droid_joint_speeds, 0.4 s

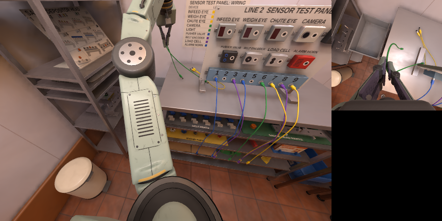R joints -33 122 81 36 -98 -100 -26, 894 129 1159, 36 4 -93, 31 -95 8, 4. Torso joints 582. Base. Head 10 45. Camera 236 14 1315, 70 12 -71, 17 -99 0

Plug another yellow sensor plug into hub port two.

[0.00, -0.05, -0.20, -0.11, 0.31, 0.14, -0.05, 1.00, 0.001, 0.000, 0.000, 0.000, 0.00, 0.00]
